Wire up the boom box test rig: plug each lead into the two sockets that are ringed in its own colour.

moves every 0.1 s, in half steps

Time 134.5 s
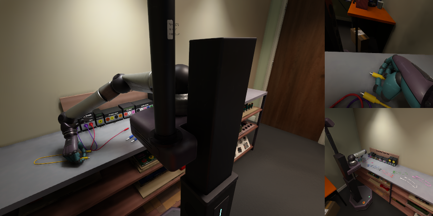C523 R394630396534594504513500401000t518535605i519557607m506543571r490540563l479539557e446541432

Ri500495498m500500497
Rt500505498i500494498m500500497r500500497l500500498
hold
Rm500500497r500501497l500500498
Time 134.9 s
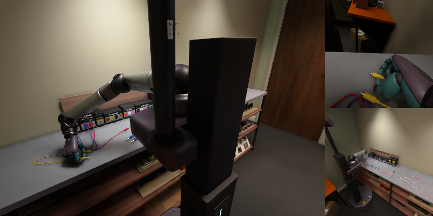C523 R394630396534594504513500401000t518535605i519556607m506543567r490540560l479540554e446540432

hold
R504498501t501512494i502488494m500501498l500501499
R504488501t503521487i505480487r500502499
R503470503502504501500t504527481i505476480m500501499
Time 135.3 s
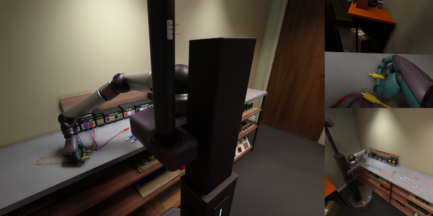C523 R395629397534594504513500401000t517535606i520555607m506544565r490542558l478540552e447540432

R503446505502510501500t504526482i502477481m500501498r500501499l500501499
R505430512504528501500t504523485i504479485m500501497r499501498l500501498
R508424523506552502500t503519489i504483489
R510424532508574500500t502514492i502486492m500501498r500501498l500501498
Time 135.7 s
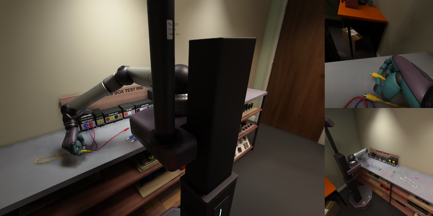C523 R395618399534594501494503400000t518536606i519556608m506545562r490543556l478541551e451532439

R511428536509586498500t502514493i503487493r500501499l500501499e592424574
R513432537509588496500i503487492e592426564
R512436539507588496500m500499501l500500501e592420552
R512436539507588496500e585412538
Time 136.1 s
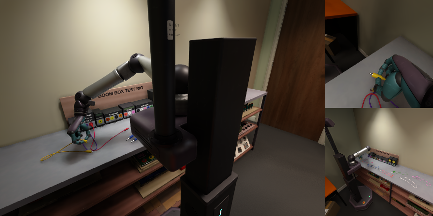C523 R396607405533594488446509416000t518535606i519556608m506545562r490544555l478542550e467518450

R514440541508588494500e579406523
R513444543506588493500e572404511
R514448547506588493500
R513452551504588493500r500499500l501500500
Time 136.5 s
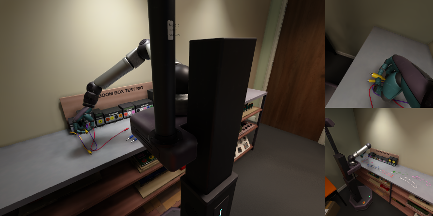C523 R398598412528593476412514454000t518535606i519556608m506545562r490544555l477542551e479502453

R515456554503588490500
R514462556503588490500t503517490i504484490
R513466559501588490500t503514492i503487492
R512468561501588490500
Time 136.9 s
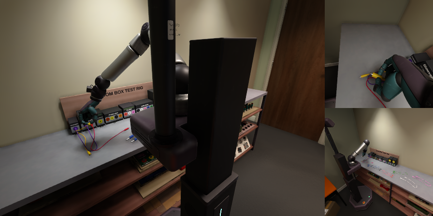C523 R400592421518592465402520503000t518535606i519556608m506545562r490543555l478542551e485484447

R513472566499588489500
R513476566498588491500
R513480566496588491500
R514484564496588493500
